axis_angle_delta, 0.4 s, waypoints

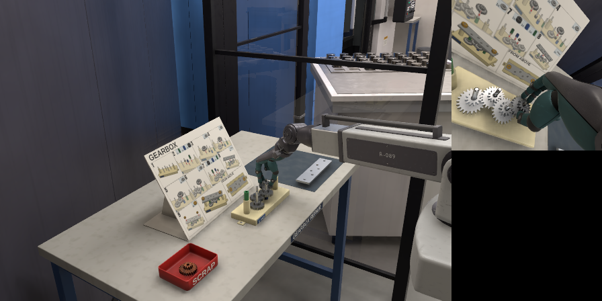R 693 -184 78, -1 3 -100, 99 -15 -1, 28, tips 15 26 122, 24 69 123, 6 69 122, -8 29 70, -17 31 62. Base. Camera 22 999 778, 53 -75 -39, -82 -57 -3

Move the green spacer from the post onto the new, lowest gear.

position: 0.0 0.2 4.4; rotation: 0.01 -0.04 1.00 0.2; gripper: 2.8; thumb: 0.0 0.0 0.0; index: 0.0 0.0 0.0; middle: 0.0 0.0 0.0; ring: -0.1 0.2 0.7; little: 0.0 0.1 0.7
